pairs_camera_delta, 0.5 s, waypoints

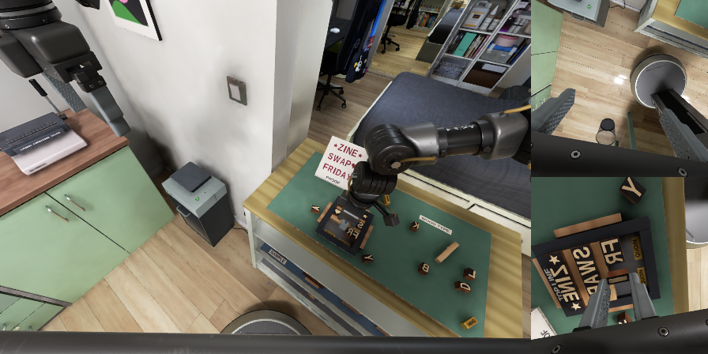R 242 135 631, 0 64 77, -61 60 -51, 25. L -266 -99 329, 0 64 77, 85 41 -33, 110. Camera 639, 0 -64 -77

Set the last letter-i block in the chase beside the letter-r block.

R: position x=+2 y=+4 z=+1 rotation rx=+0.0 ry=-0.1 rz=-0.3 grip=-12 | L: position x=+0 y=-1 z=+0 rotation rx=+0.0 ry=+0.0 rz=-0.1
